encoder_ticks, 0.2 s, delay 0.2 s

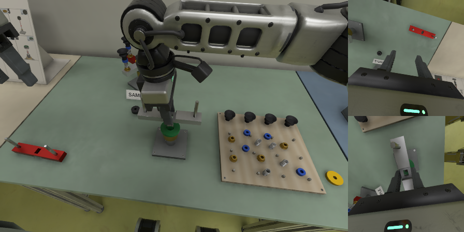R joints 91 1 -89 92 -88 99 1, 363 51 944, -1 -14 -99, -100 0 0, 28. L joints 112 80 -87 119 -75 109 -139, 331 348 1053, 0 0 -100, 0 100 0, 53. Torso joints 381. Base. Camera 115 9 1248, 62 7 -78, 12 -99 0
3089,2062,1040,3093,1046,3179,2059,28,3321,2962,1055,3402,1199,3289,468,53,381,0,0,2048

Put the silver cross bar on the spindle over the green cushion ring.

3066,2060,1018,3092,1025,3158,2058,0,3321,2963,1055,3402,1199,3289,468,53,381,0,0,2048
